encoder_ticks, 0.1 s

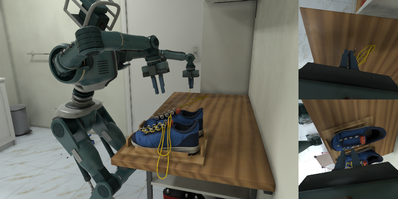R joints 112 31 -101 110 -84 83 -17, 443 -94 200, 21 -3 -98, 98 7 21, 18. L joints 83 81 -91 72 92 -79 -102, 417 601 70, 5 0 -100, 100 -5 5, 4. Torso joints 310. Base. Camera 802 -1015 435, -39 88 -27, 92 40 -3
3321,2406,902,3294,1088,2998,1853,18,2997,2973,1010,2868,3093,1144,885,4,310,0,0,2048

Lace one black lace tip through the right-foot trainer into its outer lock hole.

3314,2425,907,3303,1099,2989,1851,18,2994,3021,1030,3029,3085,1167,1003,0,310,0,0,2048
